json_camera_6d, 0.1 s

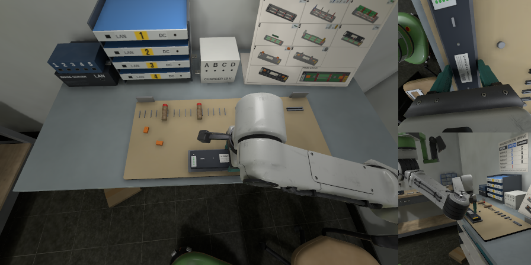R 98 76 446, 0 42 91, -4 -91 42, 61. Base. Head 18 65. Camera 472, 0 -42 -91
{"arm": {"position": [0.098, 0.076, 0.446], "rotation": [-0.999, 0.036, -0.014, -0.039, -0.907, 0.420], "gripper": 0.061}, "base": [0.000, 0.000, 0.000], "head": [0.317, 1.134]}

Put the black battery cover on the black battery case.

{"arm": {"position": [0.098, 0.075, 0.445], "rotation": [-0.999, 0.038, -0.014, -0.041, -0.906, 0.421], "gripper": 0.067}, "base": [0.000, 0.000, 0.000], "head": [0.316, 1.134]}
